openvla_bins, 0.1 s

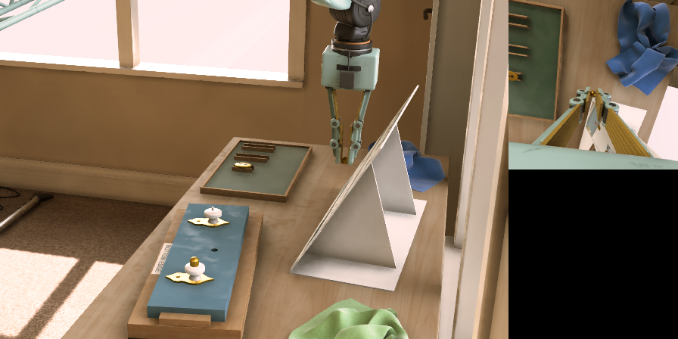R 210 -39 1805, -2 93 37, 97 10 -20, 13. Base. Camera 705, 1 -93 -37

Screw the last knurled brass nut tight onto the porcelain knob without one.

126 119 122 128 116 123 0 128 128 128
